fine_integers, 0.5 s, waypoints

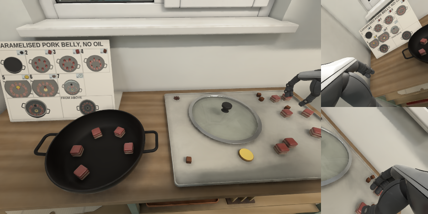R 384 -666 107, 0 1 -100, 97 -26 0, 39, tips 15 20 124, 21 74 125, 4 74 126. L 410 330 264, 0 0 -100, -100 0 0, 96, tips 15 12 123, 21 -106 124, 4 -106 125. Base. Head -26 42. Camera 218 -36 437, 67 -32 -66, -43 -90 0
38373,-66591,10675,-24864,-19120,-48,3914,1471,1966,12441,2132,7364,12535,369,7396,12551,41008,33016,26393,-22201,22192,50,9600,1518,1202,12308,2120,-10568,12423,412,-10621,12529,0,0,0,-4467,7253

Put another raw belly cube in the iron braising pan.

37449,-69393,8792,-25277,-18707,-40,3929,1483,1940,12442,2129,7330,12535,372,7403,12547,41015,33026,26384,-22201,22188,62,9600,1518,1202,12309,2120,-10568,12423,412,-10621,12529,2,3,0,-4441,7262
